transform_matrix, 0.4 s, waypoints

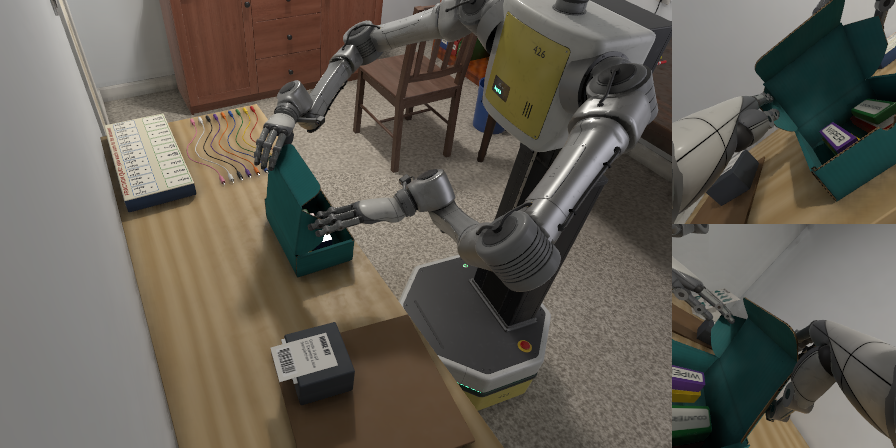R 683 -138 185, 45 55 -70, 33 63 70, 90, tips 10 -2 134, 25 104 135, 7 104 135, -11 105 131. L 568 79 104, 51 -2 -86, -86 2 -51, 40, tips 30 -104 101, 29 -155 105, 4 -166 110, -19 -156 105. Base. Camera 889 808 911, -27 -67 -69, -94 35 3
right matrix: -0.829 0.333 0.449 0.683 0.550 0.629 0.549 -0.138 -0.100 0.702 -0.705 0.185; gripper: 0.090; thumb: 0.010 -0.002 0.134; index: 0.025 0.104 0.135; middle: 0.007 0.104 0.135; ring: -0.011 0.105 0.131
left matrix: -0.030 -0.859 0.511 0.568 -1.000 0.024 -0.018 0.079 0.003 -0.511 -0.859 0.104; gripper: 0.040; thumb: 0.030 -0.104 0.101; index: 0.029 -0.155 0.105; middle: 0.004 -0.166 0.110; ring: -0.019 -0.156 0.105
base: 0.000 0.000 0.000

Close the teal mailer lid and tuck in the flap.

right matrix: -0.816 0.343 0.465 0.680 0.568 0.622 0.538 -0.130 -0.104 0.703 -0.703 0.185; gripper: 0.089; index: 0.025 0.103 0.136; middle: 0.007 0.103 0.135
left matrix: 0.048 -0.862 0.504 0.566 -0.999 -0.040 0.026 0.056 -0.002 -0.505 -0.863 0.103; gripper: 0.039; thumb: 0.030 -0.105 0.101; index: 0.029 -0.155 0.104; middle: 0.005 -0.165 0.110
